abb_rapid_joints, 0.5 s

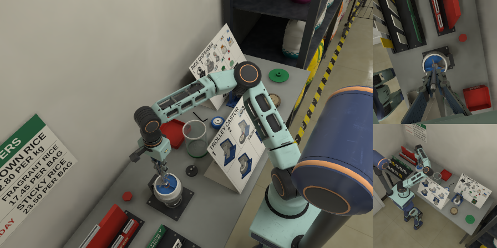R joints 42 61 98 103 -58 86 -27, 467 143 1131, 0 9 -100, 100 1 0, 10. Torso joints 442. Base. Camera 13 456 2046, 42 -46 -78, -84 -53 -13
MoveAbsJ [41.5,61.5,97.6,103.3,-58.0,85.6,-26.9], vmax, fine, tool0;
g_MoveTo 9.8;
Set_torso [441.8];
Set_base [0.0,0.0,0.0];

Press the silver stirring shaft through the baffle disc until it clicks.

MoveAbsJ [42.5,62.0,97.7,104.4,-58.5,84.3,-26.9], vmax, fine, tool0;
g_MoveTo 1.0;
Set_base [0.0,-0.1,0.0];
